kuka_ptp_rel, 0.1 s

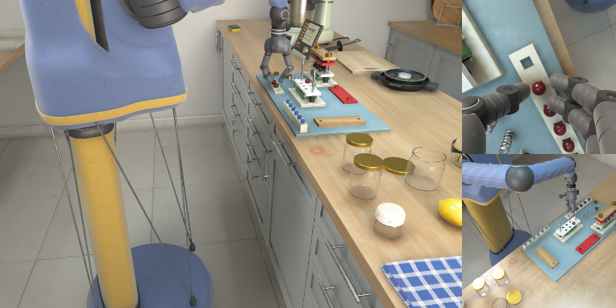R joints 106 6 -115 105 -64 9 53, 659 128 985, 1 0 -100, -71 71 -1, 22, tips 0 -22 177, 15 22 178, -15 22 178. Torso joints 777. Base. Camera -200 -1279 1518, 37 79 -48, 91 -42 0

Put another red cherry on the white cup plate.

PTP_REL {A1 -0.37, A2 -0.06, A3 -0.16, A4 -0.13, A5 0.12, A6 -0.35, A7 -0.08}
GRIP(21.6)
